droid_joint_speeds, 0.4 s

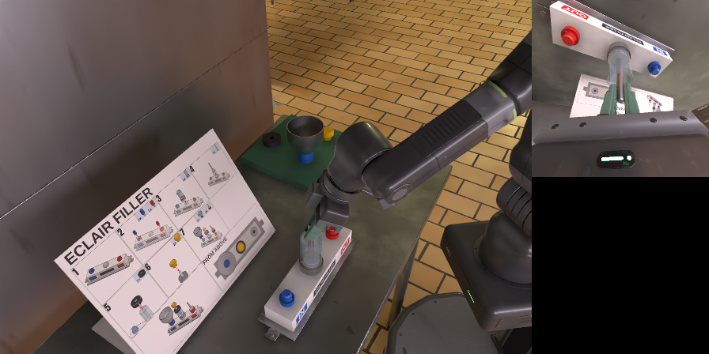R joints -14 18 101 -14 40 32, 534 14 1010, 38 -6 -92, 17 99 0, 11. Torso joints 418. Camera 625 575 1668, -2 -74 -67, -99 8 -7

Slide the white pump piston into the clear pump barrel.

[0.00, 0.00, 0.00, 0.00, 0.00, 0.00, 0.75, 0.000]
